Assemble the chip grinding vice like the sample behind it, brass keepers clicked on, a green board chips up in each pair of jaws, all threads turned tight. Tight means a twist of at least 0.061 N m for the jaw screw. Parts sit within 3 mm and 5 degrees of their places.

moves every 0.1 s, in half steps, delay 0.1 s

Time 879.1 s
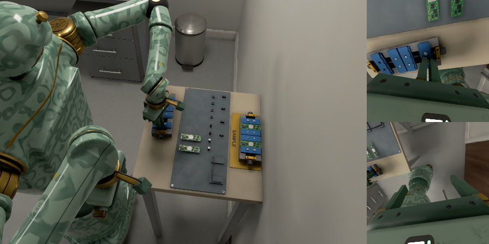C556 R461666312500600500487500401110e427624250 L478729403500600501434501425006e476653472

L498500500500616500500
L500500500500616500500
L500500500500616500500
L500500500500616500500
L500500500500616498500
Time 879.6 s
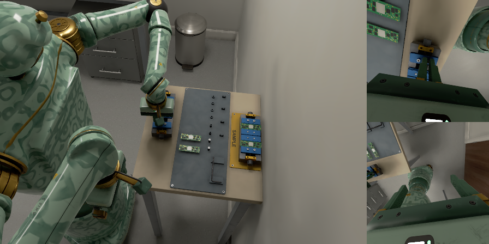C556 R461666312500600500487500401110e427624250 L478729403500600501403500526006e475659474

L498500500500616498500
L498500498500616500500
L500500498500616500500
L500500500500616500500
L500498500500616500500
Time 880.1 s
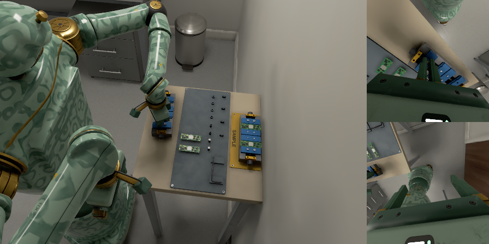C556 R461666312500600500487500401110e427624250 L478729403500600500481500598006e474663475

L500498498500614500500
L498498498500618500500
L498500498500616500500
L500500500500616500500
L500498500500616500500e493526505
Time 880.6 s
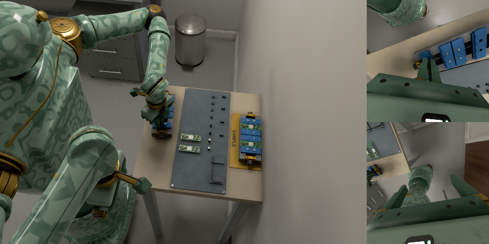C556 R461666312500600500487500401110e427624250 L478729403500600501579499562006e473668475

L498498500500616500500
L498500498500610500500
L500498498500600500500
L500498500500576500500
L498500500500552500510
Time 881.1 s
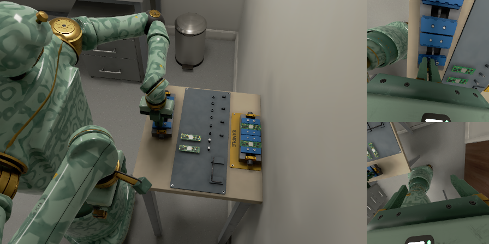C556 R461666312500600500487500401110e427624250 L478729403500600500596500472006e472673475

L498498500500528500506
hold
hold
L500500500500496500500
L500492500498472500500
